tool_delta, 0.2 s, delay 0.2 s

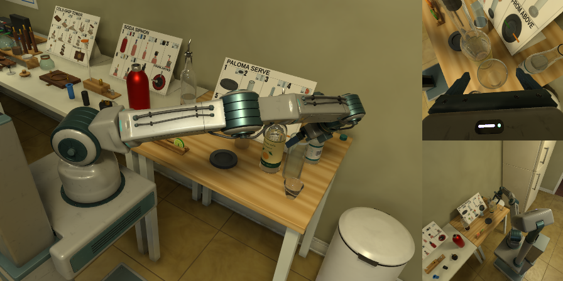R 334 602 892, -31 81 49, 84 0 54, 106. Base. Camera 774, 3 57 82, 100 -4 0

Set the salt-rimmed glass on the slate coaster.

R487501534500500500500 B500500500
